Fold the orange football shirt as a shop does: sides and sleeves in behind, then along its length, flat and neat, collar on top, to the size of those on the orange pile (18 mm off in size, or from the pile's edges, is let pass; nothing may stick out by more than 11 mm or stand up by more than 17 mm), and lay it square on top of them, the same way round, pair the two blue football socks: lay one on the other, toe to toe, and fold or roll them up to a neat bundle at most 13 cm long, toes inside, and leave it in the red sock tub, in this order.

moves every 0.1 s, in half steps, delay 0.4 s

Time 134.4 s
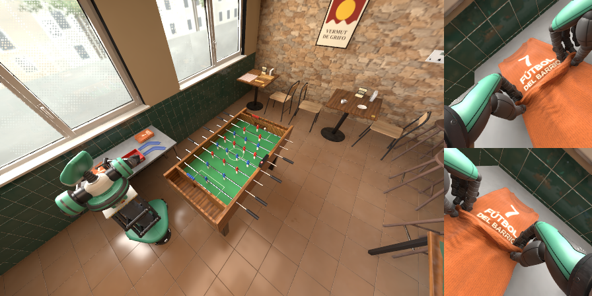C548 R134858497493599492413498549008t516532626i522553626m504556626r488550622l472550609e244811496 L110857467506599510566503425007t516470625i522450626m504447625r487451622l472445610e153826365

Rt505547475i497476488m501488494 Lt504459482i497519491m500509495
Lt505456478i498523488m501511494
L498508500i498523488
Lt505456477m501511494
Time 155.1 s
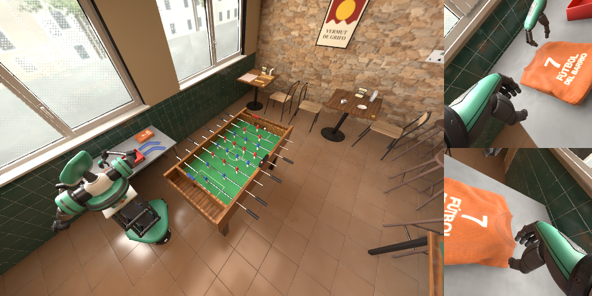C548 R133849501499600499408499460041t515519624i521575625m504575625r488575622l473577609e237800500 L118832433499600502543502410041t515481624i521425625m504425625r487425622l473423609e148819335

R498508498500498500500
R498516498
R496522498
R496524498
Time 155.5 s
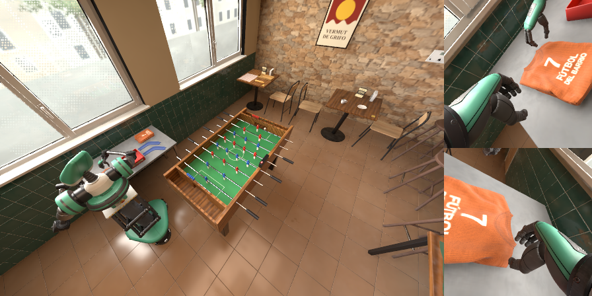C548 R133849501499600499408498461041t515519624i521575625m504575625r488575622l473577609e237800500 L118832433499600502543502410041t515481624i521425625m504425625r487425622l473423609e148819335

R496524496
R498520496
R500510498
hold
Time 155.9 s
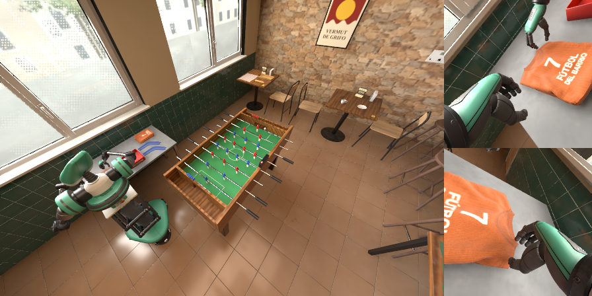C548 R132854501499600499408498460041t515519624i521575625m504575625r488575622l473577609e236801499 L118832433499600502543502410041t515481624i521425625m504425625r487425622l473423609e148819335

R500500502
R500500500
hold
R500502500
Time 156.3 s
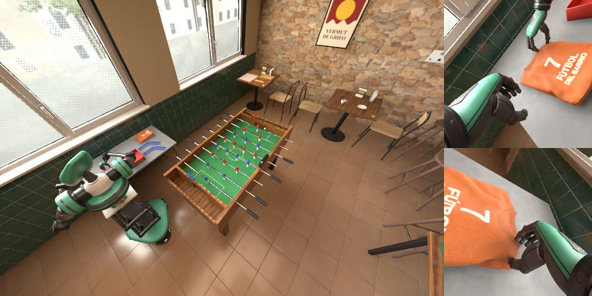C548 R132856500499600499408498460041t515519624i521575625m504575625r488575622l473577609e235802498 L118832433499600502543502410041t515481624i521425625m504425625r487425622l473423609e148819335

R500504500500500498500
R500506500
R500506500
R500506500
R500504500
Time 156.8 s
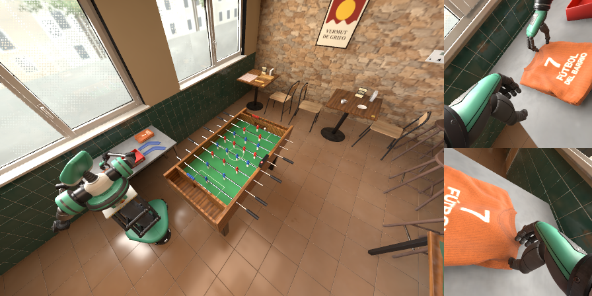C548 R132857500499600499408499460041t515519624i521575625m504575625r488575622l473577609e235802497 L118832433499600502543502410041t515481624i521425625m504425625r487425622l473423609e148819335

R500506500
hold
hold
R502506500t500501500r500498500l500499500 L500500500
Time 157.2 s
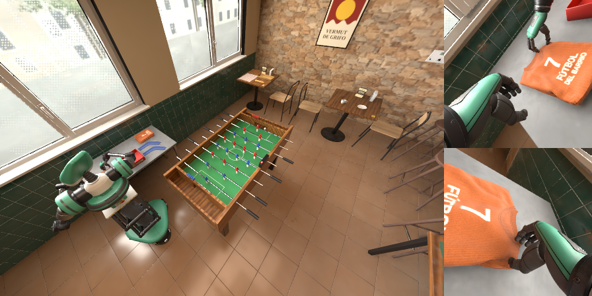C548 R132858501499600499408499460041t515519624i521575625m504575625r488575622l473577609e235803497 L118832433499600502543502410041t515481624i521425625m504425625r487425622l473423609e148819335

Rt500505500i500498500m500499500r500495500l500495500
Rt501509499i500496500m500498500
hold
R500504500t500505499i500497500m500498500r500498500l500498500
Rt500504500i500497500m500497500r500497500l500497500
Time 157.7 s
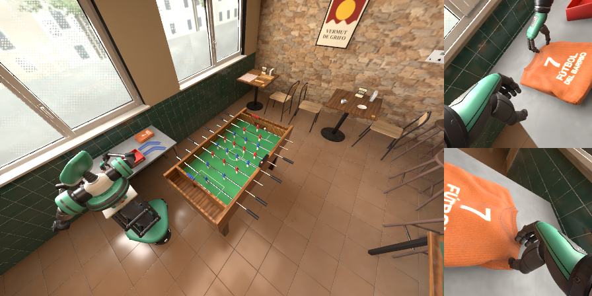C548 R132859500499600499408499460041t515519624i521575625m504575625r488575622l473577609e234803497 L118832433499600502543502410041t515481624i521425625m504425625r487425622l473423609e148819335

Rt501515496i500490498m500494499
R500506500t503529489i499483495m500491497
Rt504535484i499479493m500488496r500497500l500497500
Rt503525488i499484495m500490498r500496500l500496500
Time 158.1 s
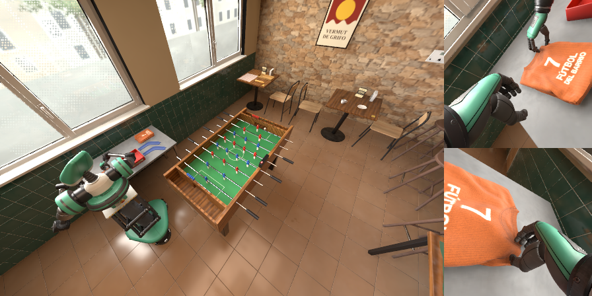C548 R132859501499600499408499460031t516526623i521572625m504573625r488570622l472572609e234803497 L118832433499600502543502410041t515481624i521425625m504425625r487425622l473423609e148819334

R502502500t502518491i500485495m500493499r500495500l500495500
R502504500t503519491i500483495m500493499r500495500l500495500
R500506500t503521489i499482494m500492498r500496500l500496500
Ri499481494r500496500l500497500
